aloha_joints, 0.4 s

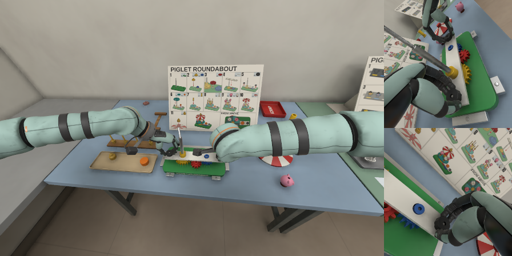R joints 110 40 -92 107 83 -90 128, 547 -6 53, 0 1 -100, 100 -4 0, 20, tips 12 23 104, 20 56 105, 5 55 105. L joints 89 79 -78 111 114 -47 -3, 532 185 54, 0 0 -100, -47 88 0, 19, tips 13 -23 104, 20 -55 105, 5 -56 105. Torso joints 136. Base. Head 11 26. Camera 230 18 468, 73 17 -67, 18 -98 -5
[1.551, 1.380, -1.367, 1.931, 1.987, -0.829, -0.053, 0.24, 0.013, -0.023, 0.104, 0.020, -0.055, 0.105, 0.005, -0.056, 0.105, 1.924, 0.696, -1.606, 1.863, 1.452, -1.576, 2.241, 0.24, 0.012, 0.023, 0.104, 0.020, 0.056, 0.105, 0.005, 0.055, 0.105, 0.136, 0.000, 0.000, 0.000, 0.189, 0.457]

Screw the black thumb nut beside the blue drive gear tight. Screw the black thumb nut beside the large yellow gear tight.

[1.614, 1.402, -1.445, 2.066, 1.530, -0.829, 0.685, 0.29, 0.013, -0.021, 0.104, 0.020, -0.058, 0.105, 0.005, -0.057, 0.105, 1.835, 0.797, -1.527, 1.897, 1.328, -1.313, 1.746, 0.30, 0.011, 0.020, 0.104, 0.020, 0.057, 0.105, 0.005, 0.057, 0.105, 0.136, 0.000, 0.000, 0.000, 0.189, 0.457]
